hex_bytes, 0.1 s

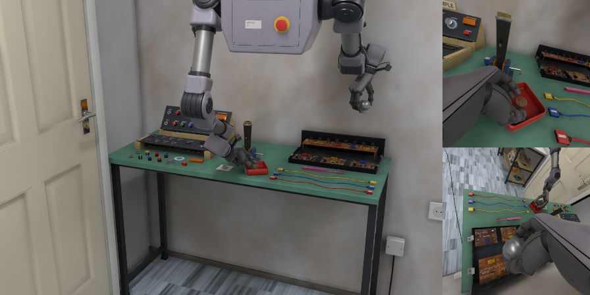R 601 490 2039, 24 97 10, -88 26 -40, 43, tips 15 17 124, 23 75 125, 5 75 125, -12 43 55, -28 40 51. L 125 710 1923, 72 69 -2, -3 0 -100, 33, tips 15 -23 124, 23 -71 126, 5 -70 125, -11 -41 62, -27 -37 58. Base. Camera 744, 0 31 95, 100 1 0

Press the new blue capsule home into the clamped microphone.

800800800800800800B508008008008008008008008008008008008008008008008327D87557E37D2857A4E7FE80E8008037E58008007E680180180580D800800800800800800
